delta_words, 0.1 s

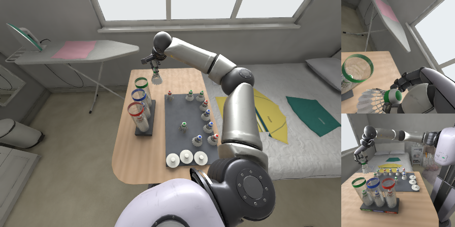R -81 390 525, 0 100 0, -42 0 91, 21, tips 13 20 104, 20 54 105, 6 53 106, -9 34 53. Base. Head -21 57. Camera 734, 0 84 54, 100 0 0

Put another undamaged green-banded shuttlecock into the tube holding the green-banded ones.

R left 64 up 18 away 2 ccw 5 close 15t500505499i500499500m500497500r500500500 B500500500
